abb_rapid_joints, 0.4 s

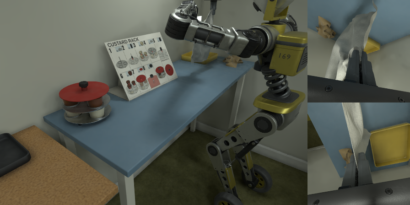R joints 143 16 -123 66 -43 102 -61, 461 -136 365, 1 -8 -100, 99 17 -1, 2. L joints 114 56 -93 116 -64 56 2, 421 85 260, 25 -64 -72, 87 48 -13, 2. Torso joints 351. Base. Camera -344 1077 463, 66 -59 -46, -66 -75 0
T_ROB_R: MoveAbsJ [142.8,15.8,-123.4,66.4,-43.4,102.4,-60.8], vmax, fine, tool0;
T_ROB_R: g_MoveTo 1.8;
T_ROB_L: MoveAbsJ [114.4,56.0,-93.3,116.0,-63.7,56.0,1.5], vmax, fine, tool0;
T_ROB_L: g_MoveTo 1.8;
Set_torso [350.9];
Set_base [0.0,0.0,0.0];

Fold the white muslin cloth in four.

T_ROB_R: MoveAbsJ [144.3,13.4,-124.3,64.9,-42.2,103.8,-60.9], vmax, fine, tool0;
T_ROB_R: g_MoveTo 0.2;
T_ROB_L: MoveAbsJ [105.7,60.8,-90.6,119.5,-61.6,45.1,-13.4], vmax, fine, tool0;
T_ROB_L: g_MoveTo 0.5;
Set_base [-0.2,0.0,0.0];
